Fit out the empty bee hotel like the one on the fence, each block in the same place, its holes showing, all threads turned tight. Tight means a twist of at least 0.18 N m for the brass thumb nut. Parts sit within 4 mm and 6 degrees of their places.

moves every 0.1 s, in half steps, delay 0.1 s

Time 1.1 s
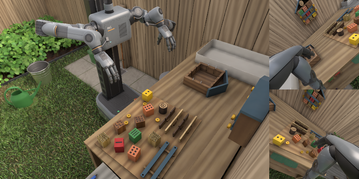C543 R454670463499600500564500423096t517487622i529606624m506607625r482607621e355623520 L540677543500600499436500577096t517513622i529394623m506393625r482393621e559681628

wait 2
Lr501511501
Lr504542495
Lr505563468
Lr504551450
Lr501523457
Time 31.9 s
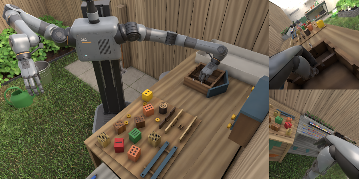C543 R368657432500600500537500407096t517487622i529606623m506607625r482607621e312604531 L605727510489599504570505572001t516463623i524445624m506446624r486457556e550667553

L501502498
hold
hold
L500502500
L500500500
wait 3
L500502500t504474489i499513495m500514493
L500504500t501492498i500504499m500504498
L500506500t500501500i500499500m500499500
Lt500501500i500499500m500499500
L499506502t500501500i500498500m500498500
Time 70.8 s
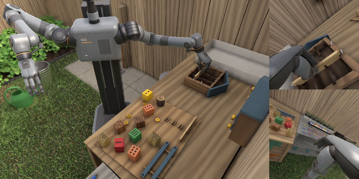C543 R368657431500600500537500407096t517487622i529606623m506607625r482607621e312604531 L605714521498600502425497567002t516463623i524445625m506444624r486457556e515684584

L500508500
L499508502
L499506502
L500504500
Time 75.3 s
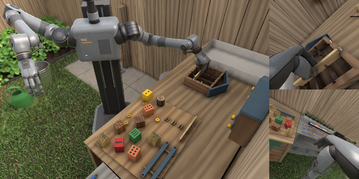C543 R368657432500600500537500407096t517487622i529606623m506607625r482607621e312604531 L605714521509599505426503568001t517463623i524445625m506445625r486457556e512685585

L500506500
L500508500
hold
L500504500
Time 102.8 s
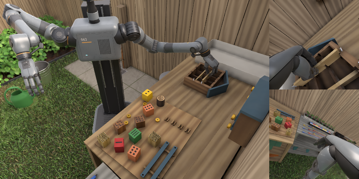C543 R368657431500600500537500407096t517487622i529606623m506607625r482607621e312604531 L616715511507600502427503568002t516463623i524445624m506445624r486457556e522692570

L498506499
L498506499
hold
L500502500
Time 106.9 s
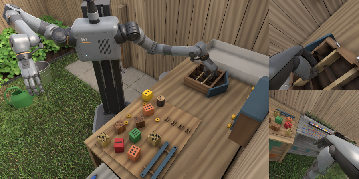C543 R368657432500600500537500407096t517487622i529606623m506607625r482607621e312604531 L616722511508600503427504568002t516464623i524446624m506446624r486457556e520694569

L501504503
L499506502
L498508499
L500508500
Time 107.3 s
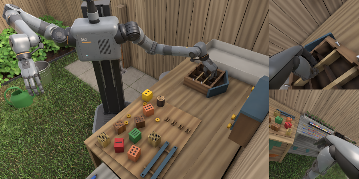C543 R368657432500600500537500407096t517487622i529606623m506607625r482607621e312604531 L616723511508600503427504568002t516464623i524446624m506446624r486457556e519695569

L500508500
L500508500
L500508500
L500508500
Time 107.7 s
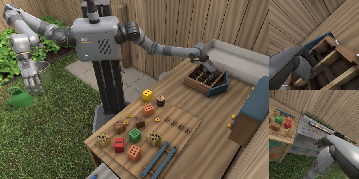C543 R368657432500600500537500407096t517487622i529606623m506607625r482607621e312604531 L616725511508600503427504568002t516464623i524446624m506446624r486457556e519695568

L500510500
hold
hold
L500506500
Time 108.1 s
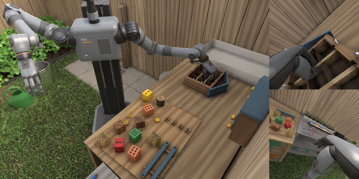C543 R368657432500600500537500407096t517487622i529606623m506607625r482607621e312604531 L616726511509600503427504568002t516464623i524446624m506446624r486457556e519695568

hold
hold
L500500500
hold
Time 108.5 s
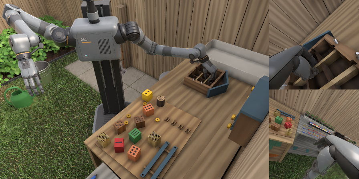C543 R368657432500600500537500407096t517487622i529606623m506607625r482607621e312604531 L616726511508600503427504568002t516464623i524446624m506446624r486457556e519695568

hold
hold
L500500500
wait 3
Lt504476490i499514493m500511494
L500502500t501493498i500504499m500503499
L500504500t500501500i500499500m500499500
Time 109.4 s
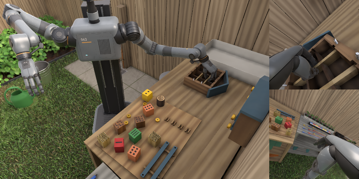C543 R368657432500600500537500407096t517487622i529606623m506607625r482607621e312604531 L616726511508600503427504568003t516464623i524445624m506445624r486457556e519695568

Lt500501500i500499500m500499500
Lt500501500i500498500m500498500
Lt500502500i500498500m500498500
Lt500506500i501494500m500493500r500501502
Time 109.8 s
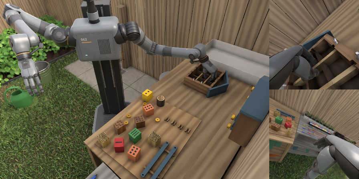C543 R368657431500600500537500407096t517487622i529606623m506607625r482607621e312604531 L616726511508600503427504568008t516467623i524443624m506443624r486457556e519695568

Lt501506500i501493500m500493500r500502506
Lt501504500r500503506
Lt500501500r500502506
Lr500500505
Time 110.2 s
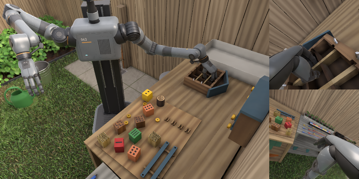C543 R368657432500600500537500407096t517487622i529606623m506607625r482607621e312604531 L616726511508600503427504568020t517472623i525436624m506436624r487460563e519695568

Lm500499500r500500504
L500496500
L500482500i500499500
L498466499
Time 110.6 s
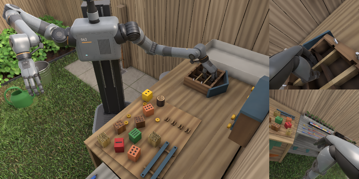C543 R368657431500600500537500407096t517487622i529606623m506607625r482607621e312604531 L616725511508600503427504568020t516472623i525435624m506435624r487460567e519695568

L494444495500502500500
L487430486500508500500
L469430468500518500500
L451444447499526502500
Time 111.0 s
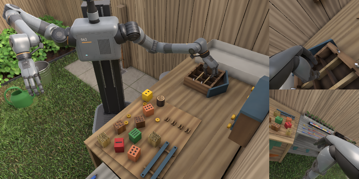C543 R368657432500600500537500407096t517487622i529606623m506607625r482607621e312604531 L614713509509600503430504571021t516472623i525435624m506435624r487460567e521693570

L439468432501528503500
L431488425501530503500
L429498424498530504500
L430498423498530504500
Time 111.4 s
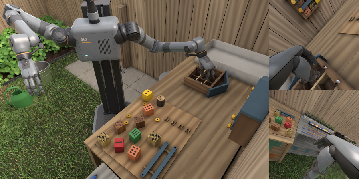C543 R368657431500600500537500407096t517487622i529606623m506607625r482607621e312604531 L599707491508600501449503586021t516472623i525435624m506435624r487460567e523692569

L432500424501528503500
L432500424501528503500
L432500424499530502500
L430498423499530502500
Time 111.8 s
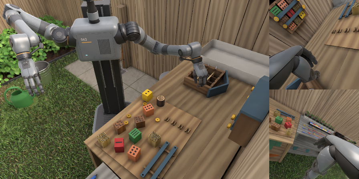C543 R368657431500600500537500407096t517487622i529606623m506607625r482607621e312604531 L584707474506600500468502595021t516472623i525435624m506435624r487460567e527692564

L431500425501530503500
L431500425501528503500
L432500424499528502500
L432498424499530502500
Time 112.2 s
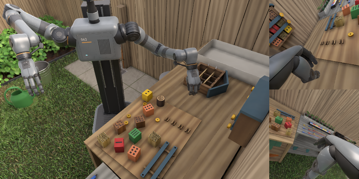C543 R368657432500600500537500407096t517487622i529606623m506607625r482607621e312604531 L569707457505600499490501599021t516472623i525435624m506435624r487460567e532692556

L430498423501530503500
L432500424501528503500
L432500424499528502500
L432500424499530502500
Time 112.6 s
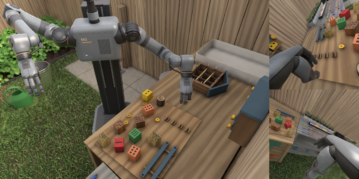C543 R368657431500600500537500407096t517487622i529606623m506607625r482607621e312604531 L554707440503600499512501599021t516472623i525435624m506435624r487460567e537691544

L433498424501530503500
L432498424501528503500
L432500424499528502500
L432500424500528500500
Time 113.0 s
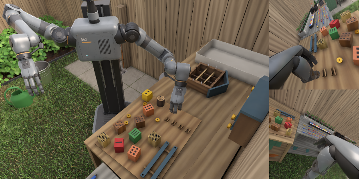C543 R368657431500600500537500407096t517487622i529606623m506607625r482607621e312604531 L539707422501600500534500594021t516472623i525435624m506435624r487460567e540689527

L432498424500528500500
L432498424499530502500
L433500422501530503500
L433502422501528503500
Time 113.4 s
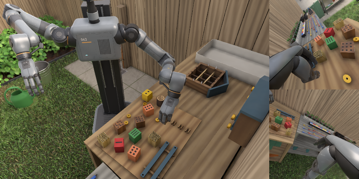C543 R368657432500600500537500407096t517487622i529606623m506607625r482607621e312604531 L524707405501600501554499584021t516472623i525435624m506435624r487460567e539686508

L438512429499526502500
L448522444500524500500
L467534464500518500500
L484536483497510501500
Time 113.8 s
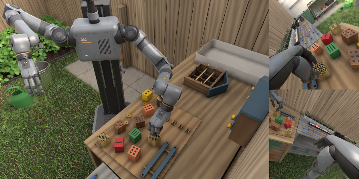C543 R368657431500600500537500407096t517487622i529606623m506607625r482607621e312604531 L513712393501600502568498574021t516472623i525435624m506435624r487460567e533684494

L495522493497504501500
hold
L500500500500500500500
hold
Lt500504500i500496500m500496500
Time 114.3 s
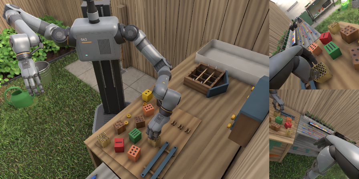C543 R368657431500600500537500407096t517487622i529606623m506607625r482607621e312604531 L512715392500600501569499572021t516472623i525435624m506435624r487460567e532684493

Lt500510500i501491500m500490500
Lt500514500i501486500m500485500
Lt500515500i501485500m500485500
hold
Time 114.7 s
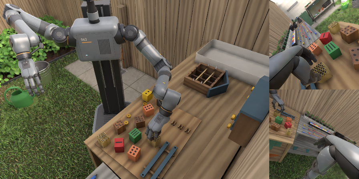C543 R368657431500600500537500407096t517487622i529606623m506607625r482607621e312604531 L512715392500600501569499572048t516485624i526421624m506420624r487460567e532684493

hold
hold
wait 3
L500502500
L502514501
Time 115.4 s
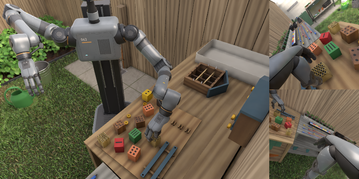C543 R368657431500600500537500407096t517487622i529606623m506607625r482607621e312604531 L512715392500600501569499572058t516490623i527416624m506416624r487460567e532684493

L502528501
L500532500
L500528500
L500516500
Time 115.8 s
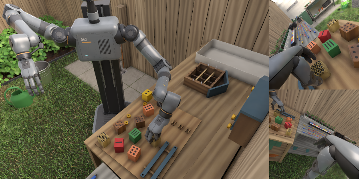C543 R368657431500600500537500407096t517487622i529606623m506607625r482607621e312604531 L513721392500600501569499572058t516490623i527416624m506416624r487460567e531686494

hold
hold
Lt501495500i500504500m500503500
Lt501493500i499506500m500505500
hold
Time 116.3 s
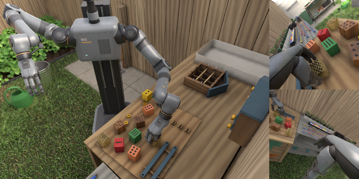C543 R368657431500600500537500407096t517487622i529606623m506607625r482607621e312604531 L513722392500600501569499572054t517488624i527418624m506417624r487460567e531686494

Lt500496500i500505500m500505500
Lt500497500i500505500m500504500
Lt500497500i500501500m500504500
Lt500501500i500499500m500501500
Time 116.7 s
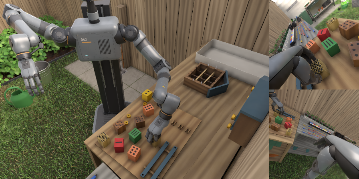C543 R368657431500600500537500407096t517487622i529606623m506607625r482607621e312604531 L513722392500600501569499572045t517484624i526423624m506423624r487460567e531686494

Lt501485498i499507499m500506499r500500499
Lt502471493i499515498m500513497r500500497
Lt503462488i498519496m500518494
Lr500500497
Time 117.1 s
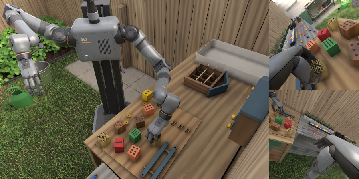C543 R368657431500600500537500407096t517487622i529606623m506607625r482607621e312604531 L513722392500600501569499572041t516481623i526424624m506424624r487460564e531686494

Lt504462487i498521495m500520493r500500497
Lr500500497
Lr500500497
hold
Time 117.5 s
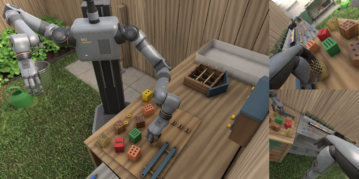C543 R368657431500600500537500407096t517487622i529606623m506607625r482607621e312604531 L513722392500600501569499572041t516481623i526424624m506424624r487460561e531686494

L500496500t505462487r500499497
L500482500
L500462500
L500438500t506462487r500499499
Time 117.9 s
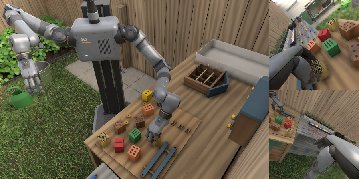C543 R368657431500600500537500407096t517487622i529606623m506607625r482607621e312604531 L513718392500600501569499572041t516481623i526424624m506424624r487459558e532685494

L501420503500498500500
L510408515500492500500
L523410530500484500500m500520494r500499499e521488516
L542434554500474500500
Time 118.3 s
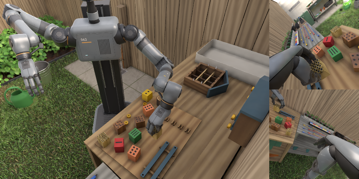C543 R368657431500600500537500407096t517487622i529606623m506607625r482607621e312604531 L515700395500600500564499577041t517481624i526424624m506424624r487458557e536681494

L555462572502468501500
L563484583502468501500
L566496584502468501500
L566502584502466501500
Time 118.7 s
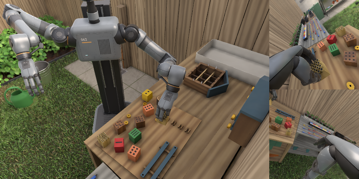C543 R368657432500600500537500407096t517487622i529606623m506607625r482607621e312604531 L528694412500600501544500590041t517481624i526424624m506424624r486457556e542684512

L566502584500466500500
L565502584501468498500e497518584
L566502584503468499500
L566502584502466501500
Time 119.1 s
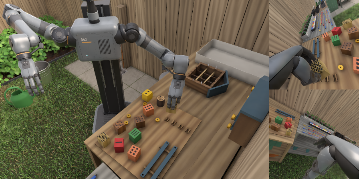C543 R368657431500600500537500407096t517487622i529606623m506607625r482607621e312604531 L542694430500600500520500598041t517481624i526424624m506424624r486457556e541688531

L567502583502466501500
L567502583502466501500
L567502583502466501500
L569502584502466501500
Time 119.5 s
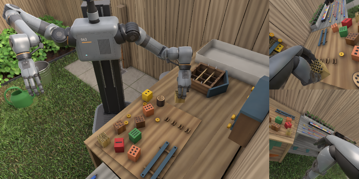C543 R368657431500600500537500407096t517487622i529606623m506607625r482607621e312604531 L556694449499600500495500600041t517481624i526424624m506424624r486457556e537691546

L566502584503468499500
L566502584501468498500
L567500583500466500500
L567500583502466501500
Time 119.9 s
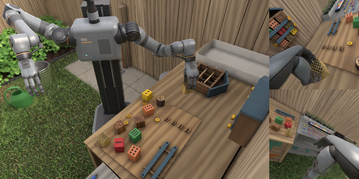C543 R368657432500600500537500407096t517487622i529606623m506607625r482607621e312604531 L571694467499600500470500595041t517481624i526424624m506424624r486457556e530692558

L567500583502466501500
L567502583502466501500
L567502583501468498500
L567500583501468498500
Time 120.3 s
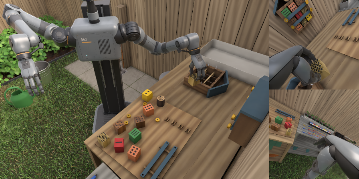C543 R368657431500600500537500407096t517487622i529606623m506607625r482607621e312604531 L583694484498600500450499586041t517481624i526424624m506424624r486457556e527693563

L566504582500466500500
L559520572502468501500
L548534559503472499500
L529542535501482498500
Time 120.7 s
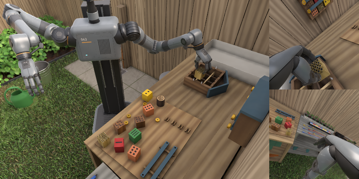C543 R368657432500600500537500407096t517487622i529606623m506607625r482607621e312604531 L598698502498600500429498570041t517481624i526424624m506424624r486457556e522693568

L512540515500492500500
L504524505
hold
hold
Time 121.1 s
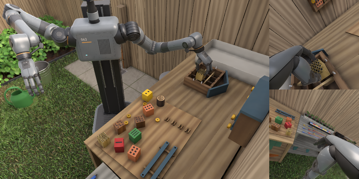C543 R368657431500600500537500407096t517487622i529606623m506607625r482607621e312604531 L599704504498600500426498568041t517481624i526424624m506424624r486457556e519694569

hold
L500502500
L501506498501498498500
L501508498
L501508498
L500510500
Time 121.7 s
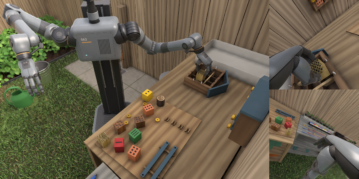C543 R368657431500600500537500407096t517487622i529606623m506607625r482607621e312604531 L600705504499600501426499567041t517481624i526424624m506424624r486457556e519695569

L500510500
L500510500
L500508500
L500510500
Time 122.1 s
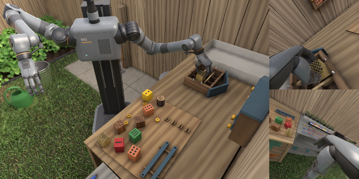C543 R368657432500600500537500407096t517487622i529606623m506607625r482607621e312604531 L600707504499600501426499567041t517481624i526424624m506424624r486457556e518695569

L500510500
L500510500
L500510500
L500512500
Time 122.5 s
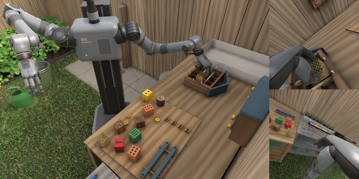C543 R368657431500600500537500407096t517487622i529606623m506607625r482607621e312604531 L600710504499600501426499567041t517481624i526424624m506424624r486457556e517696569

L500510500
L500510500
L500510500
L500510500
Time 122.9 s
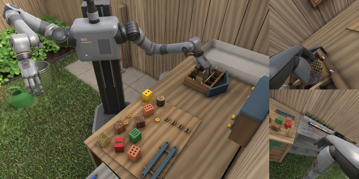C543 R368657431500600500537500407096t517487622i529606623m506607625r482607621e312604531 L600712504499600501426499567041t517481624i526424624m506424624r486457556e516697569

L500510500
L500510500
L500510500
L498510499
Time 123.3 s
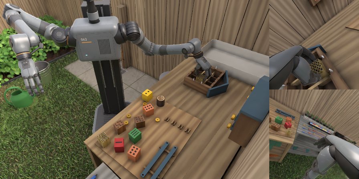C543 R368657431500600500537500407096t517487622i529606623m506607625r482607621e312604531 L600714504499600501426499567041t517481624i526424624m506424624r486457556e515697569

L498510499
L500510500
L500510500
L500510500
